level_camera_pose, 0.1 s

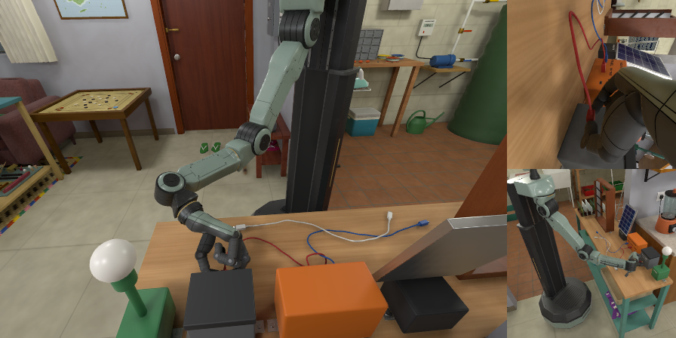R -71 510 314, 11 59 -80, 99 -8 8, 6, tips 21 38 128, 24 71 131, 8 54 76, -14 52 68. Base. Camera 557, -1 55 84, 100 1 0
R482627328511559420599492508006t500500500i500500500m500500500r500500500 B500500500

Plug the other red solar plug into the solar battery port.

R483628327514559421599490511000t502514494i503486492
